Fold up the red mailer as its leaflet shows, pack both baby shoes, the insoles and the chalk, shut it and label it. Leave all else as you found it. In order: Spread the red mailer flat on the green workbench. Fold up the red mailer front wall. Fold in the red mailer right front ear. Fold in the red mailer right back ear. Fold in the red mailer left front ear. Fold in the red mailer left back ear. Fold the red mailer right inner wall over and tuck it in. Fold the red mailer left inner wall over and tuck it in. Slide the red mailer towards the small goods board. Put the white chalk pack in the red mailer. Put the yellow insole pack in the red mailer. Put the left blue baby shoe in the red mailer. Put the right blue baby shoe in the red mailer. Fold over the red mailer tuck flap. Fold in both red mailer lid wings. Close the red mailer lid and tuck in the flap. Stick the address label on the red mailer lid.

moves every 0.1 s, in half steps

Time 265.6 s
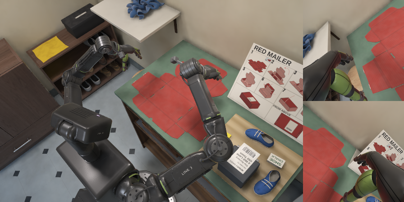C553 R526706422501600500571500570096t515488623i521606624m504606625r487607622l472604602e525690336 L438714479501600500429501430096t515512623i521394624m504394625r487393622l472396602e358710456

R500498497 L500498497
B497502499
B489509498
B477517496
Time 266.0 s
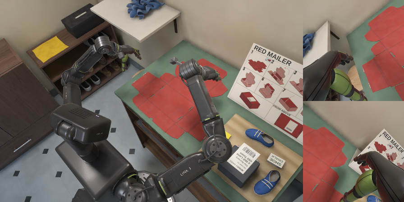C553 R523707421500600500571500570096t515488623i521606624m504606625r487607622l472604602e523690335 L436714478500600500429500430096t515512623i521394624m504394625r487393622l472396602e356710456

B467525494
B460531493
B455535492
B452536492
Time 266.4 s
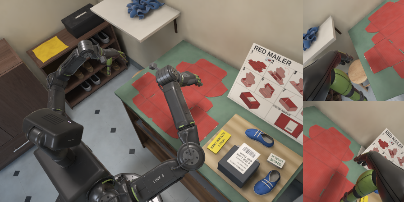C553 R501706415501600500573500569096t515488623i521606624m504606625r487607622l472604602e502690330 L414714475501600500427501431096t515512623i521394624m504394625r487393622l472396602e337710455

B453535492
B457532492
B464527493
B473521495
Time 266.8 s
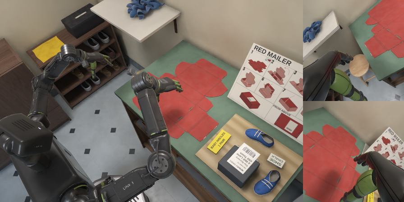C553 R482706411501600500574499567096t515488623i521606624m504606625r487607622l472604602e478690325 L397714472501600500426501433096t515512623i521394624m504394625r487393622l472396602e317710453

B483513497
hold
hold
hold
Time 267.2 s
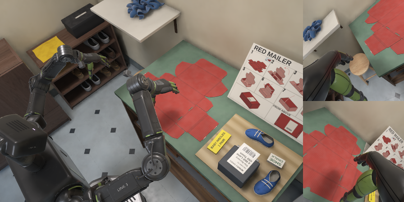C553 R478706410501600500575500567096t515488623i521606624m504606625r487607622l472604602e473690324 L393714471501600500425501433096t515512623i521394624m504394625r487393622l472396602e313710453

hold
hold
hold
hold
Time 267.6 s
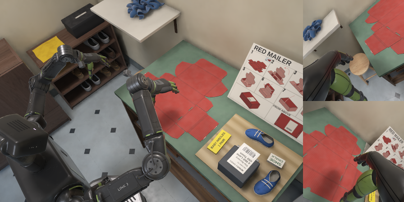C553 R477706410501600500575500567096t515488623i521606624m504606625r487607622l472604602e473690324 L393714472501600500425501433096t515512623i521394624m504394625r487393622l472396602e312710453

hold
hold
L500496497
L500496497
L507498501
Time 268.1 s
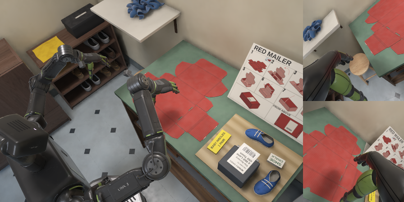C553 R478706410501600500575500567096t515488623i521606624m504606625r487607622l472604602e473690324 L393714472501600500425501433096t515512623i521394624m504394625r487393622l472396602e313710453

L524496509498500496500
L547496516495500493500
L570496524494500489500
L588500529494500489500
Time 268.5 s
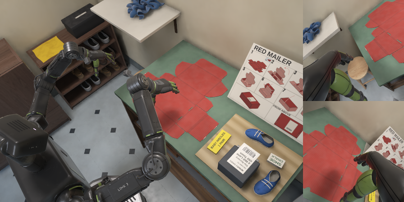C553 R478706410501600500575500567096t515488623i521606624m504606625r487607622l472604602e473690324 L403713475506600497425502433096t515512623i521394624m504394625r487393622l472396602e321710454

L599504528494500489500
L607510525494500489500
L607514519495500490500
L600520512497500494500
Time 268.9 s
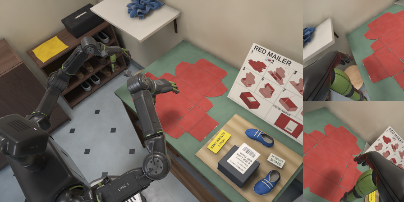C553 R478706410501600500575500567096t515488623i521606624m504606625r487607622l472604602e473690324 L426716481513599491425503434096t515512623i521394624m504394625r487393622l472396602e340711454

L588522507498500496500
L572520501
L551514498
L528506499501498499500
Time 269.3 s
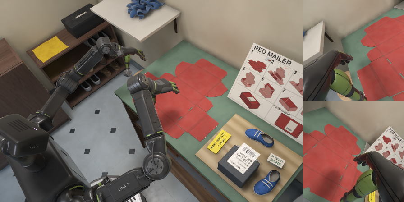C553 R478706410501600500575500567096t515488623i521606624m504606625r487607622l472604602e473690324 L442721482514598489425503434096t515512623i521394624m504394625r487393622l472396602e353711451

L511500499
hold
L498498496
hold
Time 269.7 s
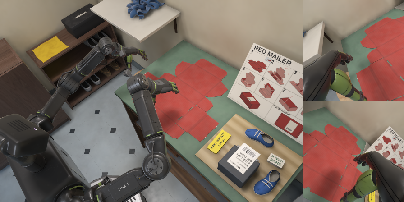C553 R478706410501600500575500567096t515488623i521606624m504606625r487607622l472604602e473690324 L444721482514598489426504433096t515512623i521394624m504394625r487393622l472396602e355711450

hold
R499498499501500501500
R494500500503500506500
R490504505506502511500
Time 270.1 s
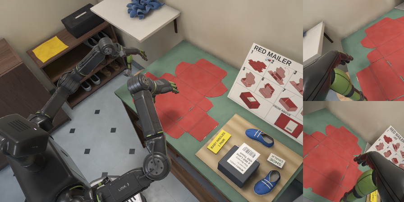C553 R477707411498600501575501566096t515488623i521606624m504606625r487607622l472604602e473690324 L444722482514598489426504433096t515512623i521394624m504394625r487393622l472396602e355711451

R486506509511504518500e503508497
R479508514515504525500e504508496
R475508515517506532500e505512494
R468506517519508539500e506516497
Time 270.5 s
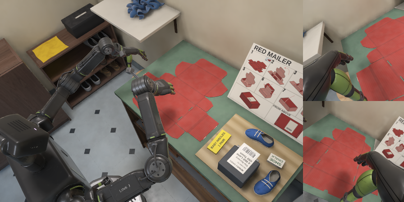C553 R471709415477597513576510564096t515488623i521606624m504606625r487607622l472604602e474693323 L444721482514598489426504433096t515512623i521394624m504394625r487393622l472396602e355711451

R466500520522512547500e507518493
R461496522524514554500e508522488
R460488523524516563500e508524488
R461478522524520571500e508530488
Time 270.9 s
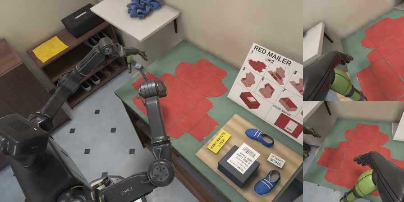C553 R463707420446579530575529559096t515488623i521606624m504606625r487607622l472604602e475697321 L444722482514598489426504433096t515512623i521394624m504394625r487393622l472396602e355711451

R466466520525524580500e509532484
R471458517521524587500e509528481
R484444515518526595500e508532480
R502434510516530604500e508536480
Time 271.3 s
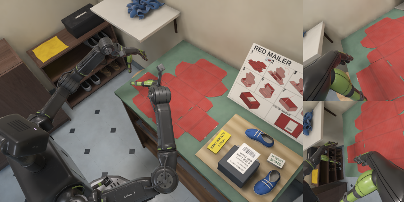C553 R456694426418516555550569553096t515488623i521606624m504606625r487607622l472604602e477703317 L444722482514598489426504433096t515512623i521394624m504394625r487393622l472396602e355711451

R520426505514530613500e509534478
R542422498511528618500e507532474
R565426491507526626500e505540477
R590432485505524631500e503540473
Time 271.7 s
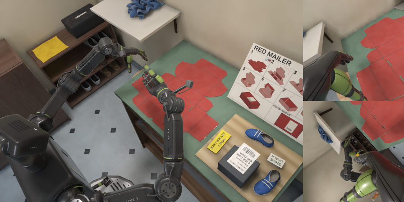C553 R468675426452447570486583554096t515488623i521606624m504606625r487607622l472604602e479711311 L444721482514598489426504433096t515512623i521394624m504394625r487393622l472396602e355711451

R612446475503520636500e503538473
R629464469505516640500e502538472
R639484470507514644500e499536475
R635504480509514641500e498528490
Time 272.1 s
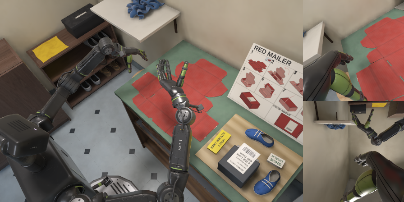C553 R500669421533435569427529562096t515488623i521606624m504606625r487607622l472604602e479718305 L444721482514598490426504433096t515512623i521394624m504394625r487393622l472396602e355711451

R615524502511516627500e493526507
R579538529508518604500e493512534
R543546550502520583500
R515554560498520571500
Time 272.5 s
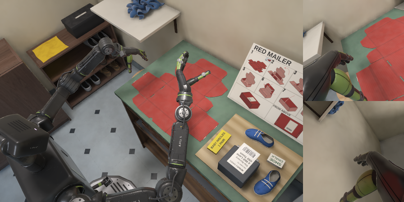C553 R518680428578476558437471572096t515488623i521606624m504606625r487607622l472604602e478721310 L444722482514598490426504433096t515512623i521394624m504394625r487393622l472396602e355711451

R499562561490520564500e484496559
R488568554486520563500e483492557
R481572542486520566500e483490555
R477568528488520573500e484484547
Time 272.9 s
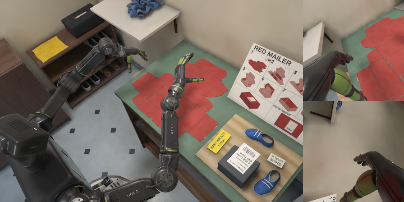C553 R517698438586524545469454583096t515488623i521606624m504606625r487607622l472604602e475719322 L444722482514598489426504433096t515512623i521394624m504394625r487393622l472396602e355711451

R475562512495518585500e488480540
R473550497504518596500e491482524
R471534484509518600500e494484519
R464518480511516597500e496484513
